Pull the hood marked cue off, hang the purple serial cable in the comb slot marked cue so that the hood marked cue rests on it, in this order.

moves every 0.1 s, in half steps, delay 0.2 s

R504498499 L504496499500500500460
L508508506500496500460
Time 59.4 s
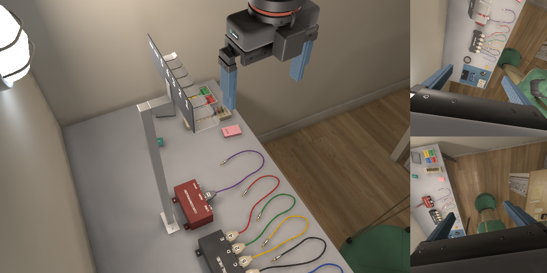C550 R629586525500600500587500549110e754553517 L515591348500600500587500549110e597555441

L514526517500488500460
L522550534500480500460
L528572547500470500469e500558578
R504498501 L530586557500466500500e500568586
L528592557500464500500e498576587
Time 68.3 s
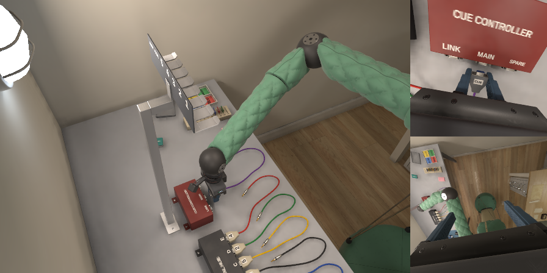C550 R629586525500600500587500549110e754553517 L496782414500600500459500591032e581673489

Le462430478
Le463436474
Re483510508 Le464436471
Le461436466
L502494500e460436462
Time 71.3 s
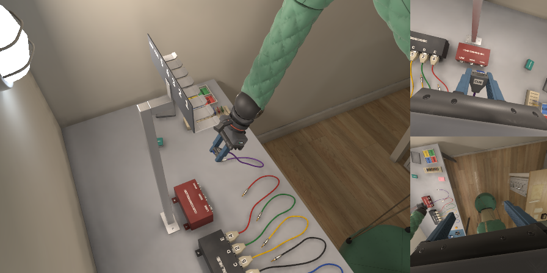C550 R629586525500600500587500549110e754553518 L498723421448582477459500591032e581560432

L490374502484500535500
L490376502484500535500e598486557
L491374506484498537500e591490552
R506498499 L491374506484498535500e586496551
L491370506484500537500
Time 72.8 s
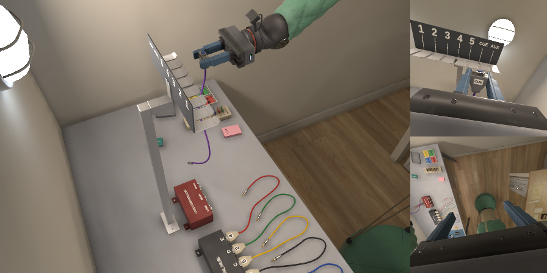C550 R629586525500600500587500549110e754553517 L486631424409507460459500591032e636548448

L499488496500500502500
hold
L502498500
hold
hold
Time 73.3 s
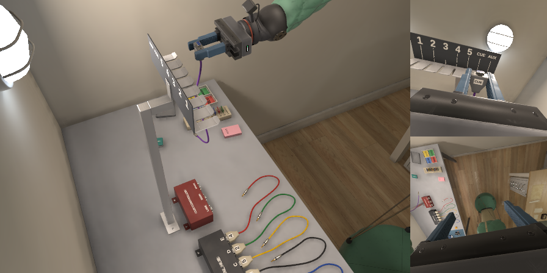C550 R629586525500600500587500549110e754553517 L485628423409507460460500591032e636547448

L503496495
L502498493
hold
hold
hold
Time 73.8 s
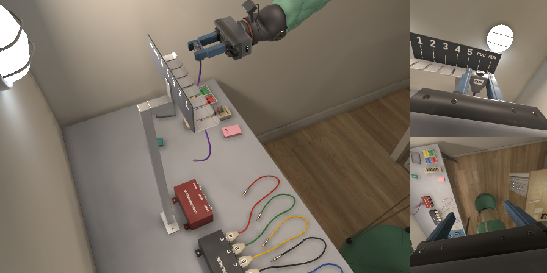C550 R629586525500600500587500549110e754553517 L485628423409507460460500591032e636547447

hold
hold
hold
hold
hold
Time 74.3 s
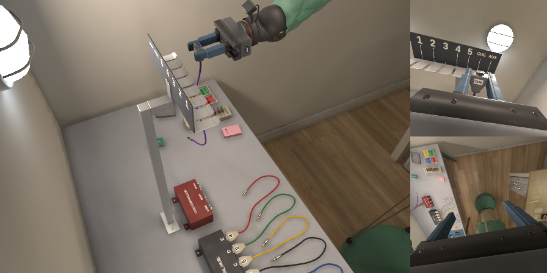C550 R629586525500600500587500549110e754553517 L485628423409507460460500591032e636547447

hold
hold
hold
hold
hold
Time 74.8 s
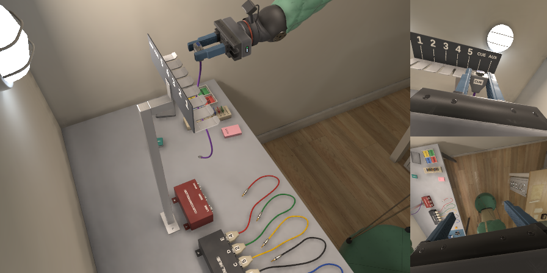C550 R629586525500600500587500549110e754553517 L485628423409507460460500591032e636547447

hold
hold
hold
hold
hold
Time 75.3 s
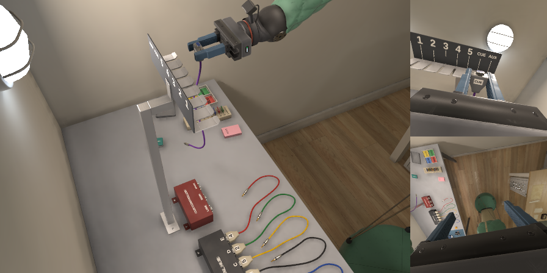C550 R629586525500600500587500549110e754553517 L485628423409507460460500591032e636547447

hold
hold
hold
hold
L486494495500498500500
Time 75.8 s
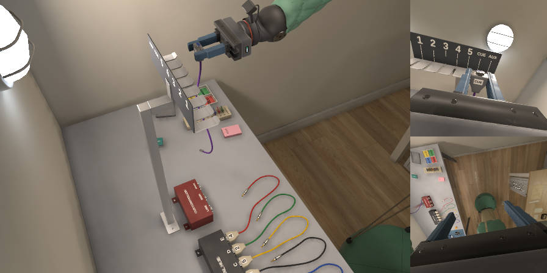C550 R629586525500600500587500549110e754553517 L485628423409507460460500591032e636547447

L469490491500498498500
L456494486e451510501
L454498478e444510497
L453502474e442512497
L458502477e445514501
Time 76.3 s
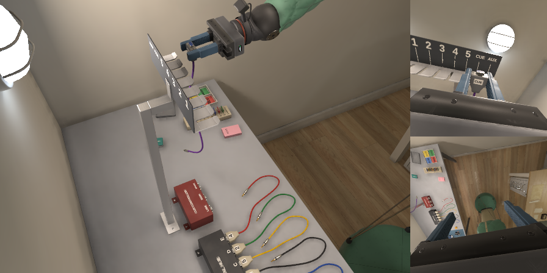C550 R629586526500600500587500549110e754553517 L478627421409507459459500591032e628547446

L469504483e453514503
L481506488e463514507
L492508492
L499506496
L504504499
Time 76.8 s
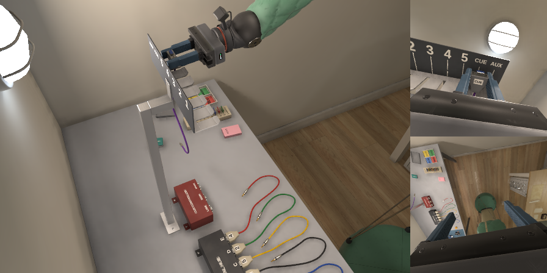C550 R629586525500600500587500549110e754553517 L468630417409508459459500591032e619548444

L504502499
L504502499
hold
hold
hold
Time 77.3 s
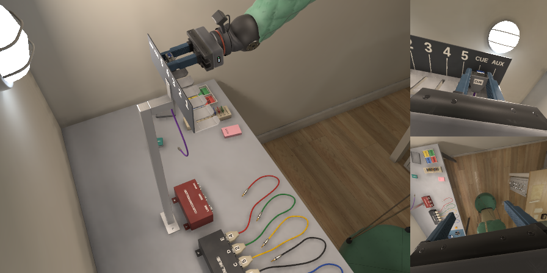C550 R629586525500600500587500549110e754553517 L468631417409507459459500591032e618549444

hold
hold
hold
L501498498500500500500
hold
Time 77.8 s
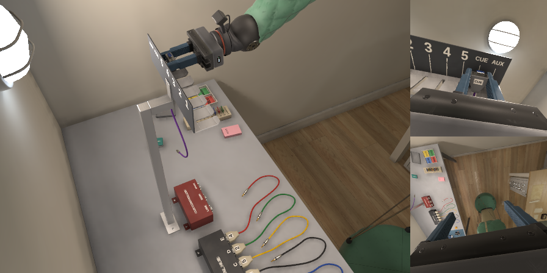C550 R629586525500600500587500549110e754553517 L468631417409507459459500591032e618549445

hold
hold
L504498499
L503496497
hold
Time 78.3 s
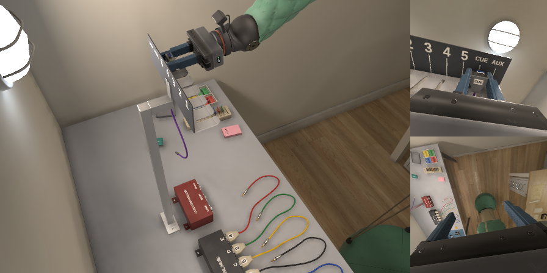C550 R629586525500600500587500549110e754553517 L468631417409507459459500591032e618549445

hold
hold
hold
hold
hold
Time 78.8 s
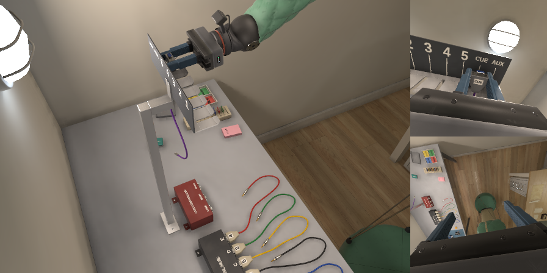C550 R629586525500600500587500549110e754553517 L468631416409507459459500591032e618549444

hold
L504496499500500500522
hold
hold
hold
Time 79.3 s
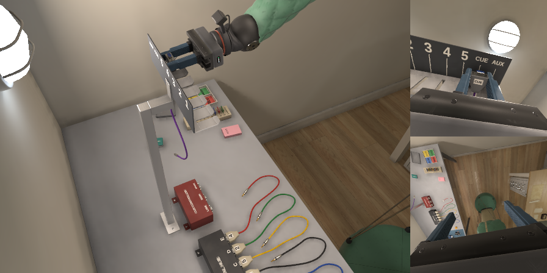C550 R629586525500600500587500549110e754553517 L468631416409507459459500591044e618549444

L508496500
L522498507
L541500517
L566500527e549508532
L585498537e568506535
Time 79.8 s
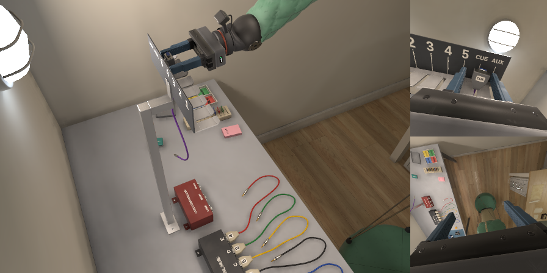C550 R629586525500600500587500549110e754553517 L471631418409507459459500591054e622549446

L594494539e581508536
L589494536e567498513
L571498528e540486486
L547500517e521488487
L522500505
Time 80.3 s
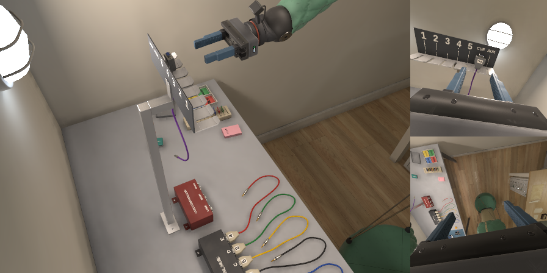C550 R629586526500600500587500549110e754553517 L493631428409506459459500591054e640546447

hold
L500498498
hold
hold
hold
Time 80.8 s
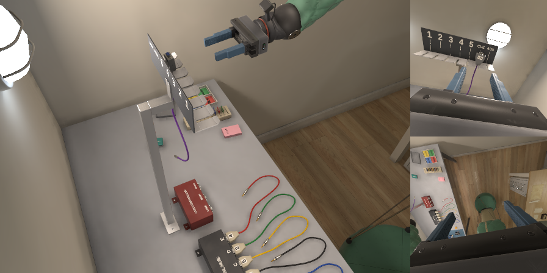C550 R629586526500600500587500549110e753553517 L495631429409507459459500591054e643546446

hold
L501496498
hold
hold
hold
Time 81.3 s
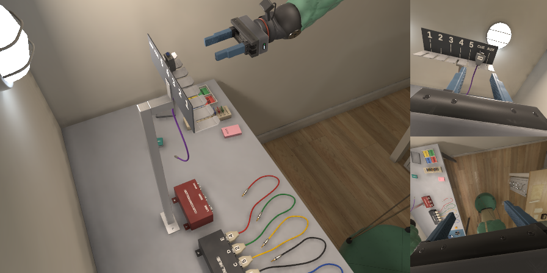C550 R629586525500600500587500549110e754553517 L495631429409507459459500591054e643545446

hold
hold
hold
hold
hold
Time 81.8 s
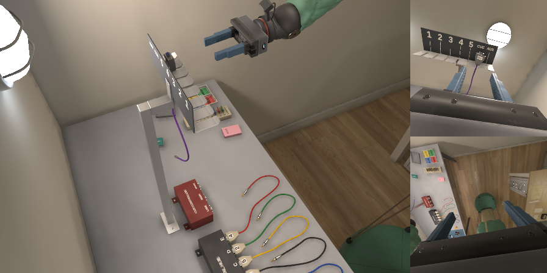C550 R629586525500600500587500549110e754553517 L495631429409507459459500591054e643545446

hold
hold
hold
hold
hold
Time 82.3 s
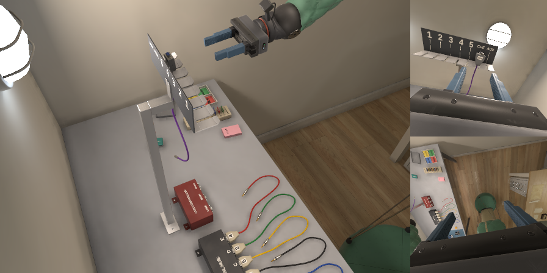C550 R629586525500600500587500549110e754553517 L495631429409507459459500591054e643545446

done
